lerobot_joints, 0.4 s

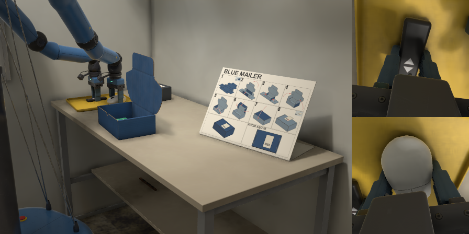R joints -16 37 34 0 -71 29, 597 -64 16, 0 0 -100, -22 -98 0, 61. L joints -18 31 46 0 -77 -8, 574 59 16, 0 0 -100, -43 -90 0, 33. Torso joints 758. Base. Camera -1038 -1462 574, 81 51 -29, 53 -85 0
{"right_j1.pos": -16.4, "right_j2.pos": 37.2, "right_j3.pos": 34.4, "right_j4.pos": -0.1, "right_j5.pos": -71.5, "right_j6.pos": 29.3, "right_grip.pos": 65, "left_j1.pos": -17.6, "left_j2.pos": 30.8, "left_j3.pos": 45.8, "left_j4.pos": 0.0, "left_j5.pos": -76.5, "left_j6.pos": -7.9, "left_grip.pos": 35, "t1.pos": 757.6, "forward.pos": 0.0, "left.pos": 0.0, "turn_left.pos": 0.0}

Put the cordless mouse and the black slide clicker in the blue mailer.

{"right_j1.pos": -16.1, "right_j2.pos": 30.1, "right_j3.pos": 56.6, "right_j4.pos": 0.1, "right_j5.pos": -86.1, "right_j6.pos": 28.4, "right_grip.pos": 44, "left_j1.pos": -17.6, "left_j2.pos": 26.3, "left_j3.pos": 62.4, "left_j4.pos": -0.4, "left_j5.pos": -88.3, "left_j6.pos": -7.3, "left_grip.pos": 10, "t1.pos": 757.5, "forward.pos": -0.1, "left.pos": 0.0, "turn_left.pos": 0.0}
